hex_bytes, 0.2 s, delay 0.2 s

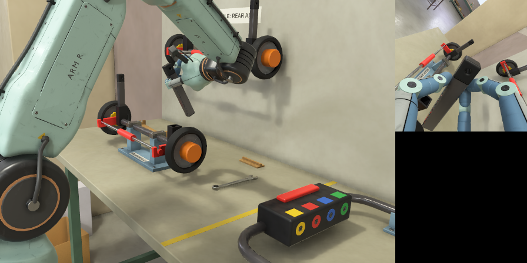R -59 112 1012, -58 23 78, 67 -41 62, 18, tips 0 -23 147, 9 11 142, -7 11 142. Base. Camera 422, 1 25 97, 100 -2 0

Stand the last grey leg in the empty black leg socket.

7BC8AC8DB7DA91EA14FA0800800800800800800800800800800800800
